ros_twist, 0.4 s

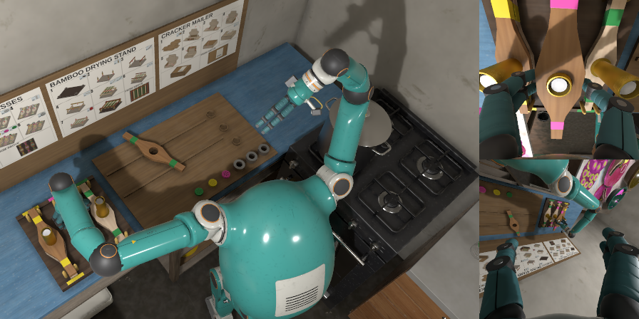R 181 37 636, 0 67 -75, -64 58 51, 126, tips 0 -75 146, 12 74 147, -12 74 147. L 313 619 121, 0 0 -100, 30 -95 0, 64, tips 0 42 145, 12 -40 147, -12 -40 147. Base. Camera -459 524 1600, 46 -31 -83, -37 -92 13

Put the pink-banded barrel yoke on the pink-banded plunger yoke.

right_twist: {linear: {x: 0.000, y: 0.000, z: 0.000}, angular: {x: 0.00, y: 0.00, z: 0.00}}
right_gripper: {position: 0.126}
right_thumb: {thumb_x: 0.000, thumb_y: 0.000, thumb_z: 0.000}
right_index: {index_x: 0.000, index_y: 0.000, index_z: 0.000}
right_middle: {middle_x: 0.000, middle_y: 0.000, middle_z: 0.000}
left_twist: {linear: {x: 0.000, y: 0.000, z: -0.110}, angular: {x: 0.00, y: 0.00, z: 0.00}}
left_gripper: {position: 0.049}
left_thumb: {thumb_x: 0.000, thumb_y: 0.000, thumb_z: 0.000}
left_index: {index_x: 0.000, index_y: 0.000, index_z: 0.000}
left_middle: {middle_x: 0.000, middle_y: 0.000, middle_z: 0.000}
cmd_vel: {linear: {x: 0.000, y: 0.000}, angular: {z: 0.000}}
